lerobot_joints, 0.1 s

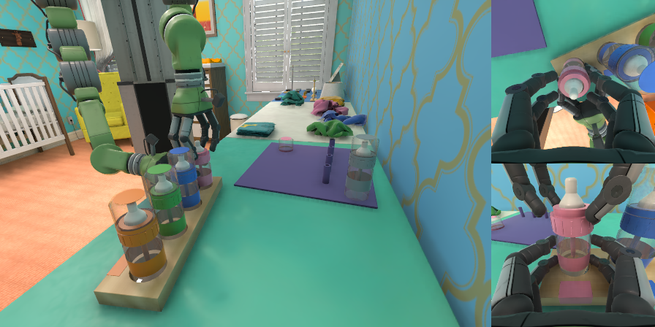R joints -31 9 33 13 -85 59 125, 478 249 58, 21 97 -14, 98 -22 0, 46, tips 18 -30 146, 18 32 146, -18 32 146, -18 -31 146. L joints 8 -4 37 83 69 -158 -156, 479 256 127, 0 0 -100, 80 -60 0, 47, tips 19 32 146, 18 -32 146, -18 -32 146, -18 31 146. Torso joints 717. Base. Camera 1030 344 322, -91 5 -40, 7 100 -5
{"right_j1.pos": -30.7, "right_j2.pos": 9.3, "right_j3.pos": 33.3, "right_j4.pos": 12.8, "right_j5.pos": -85.4, "right_j6.pos": 58.8, "right_j7.pos": 125.4, "right_grip.pos": 37, "right_thumb_x.pos": 18.4, "right_thumb_y.pos": -30.3, "right_thumb_z.pos": 146.0, "right_index_x.pos": 18.4, "right_index_y.pos": 32.2, "right_index_z.pos": 146.0, "right_middle_x.pos": -18.4, "right_middle_y.pos": 31.9, "right_middle_z.pos": 146.2, "right_ring_x.pos": -18.4, "right_ring_y.pos": -30.6, "right_ring_z.pos": 146.0, "left_j1.pos": 8.4, "left_j2.pos": -3.8, "left_j3.pos": 37.2, "left_j4.pos": 83.2, "left_j5.pos": 69.2, "left_j6.pos": -158.3, "left_j7.pos": -156.5, "left_grip.pos": 37, "left_thumb_x.pos": 19.0, "left_thumb_y.pos": 31.6, "left_thumb_z.pos": 146.1, "left_index_x.pos": 18.4, "left_index_y.pos": -31.6, "left_index_z.pos": 146.5, "left_middle_x.pos": -18.4, "left_middle_y.pos": -32.0, "left_middle_z.pos": 146.1, "left_ring_x.pos": -18.4, "left_ring_y.pos": 31.5, "left_ring_z.pos": 146.2, "t1.pos": 717.0, "forward.pos": 0.0, "left.pos": 0.0, "turn_left.pos": 0.0}

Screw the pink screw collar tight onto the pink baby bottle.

{"right_j1.pos": -30.7, "right_j2.pos": 9.4, "right_j3.pos": 33.2, "right_j4.pos": 12.8, "right_j5.pos": -85.4, "right_j6.pos": 58.8, "right_j7.pos": 125.4, "right_grip.pos": 25, "right_thumb_x.pos": 18.4, "right_thumb_y.pos": -5.2, "right_thumb_z.pos": 137.3, "right_index_x.pos": 18.4, "right_index_y.pos": -4.1, "right_index_z.pos": 132.2, "right_middle_x.pos": -18.4, "right_middle_y.pos": -4.7, "right_middle_z.pos": 132.4, "right_ring_x.pos": -18.4, "right_ring_y.pos": 4.6, "right_ring_z.pos": 132.4, "left_j1.pos": 8.4, "left_j2.pos": -7.0, "left_j3.pos": 43.9, "left_j4.pos": 78.2, "left_j5.pos": 64.9, "left_j6.pos": -153.4, "left_j7.pos": -132.3, "left_grip.pos": 41, "left_thumb_x.pos": 18.7, "left_thumb_y.pos": 34.3, "left_thumb_z.pos": 146.2, "left_index_x.pos": 18.4, "left_index_y.pos": -33.7, "left_index_z.pos": 146.5, "left_middle_x.pos": -18.4, "left_middle_y.pos": -33.7, "left_middle_z.pos": 146.1, "left_ring_x.pos": -18.4, "left_ring_y.pos": 34.2, "left_ring_z.pos": 146.2, "t1.pos": 717.0, "forward.pos": 0.0, "left.pos": 0.0, "turn_left.pos": 0.0}
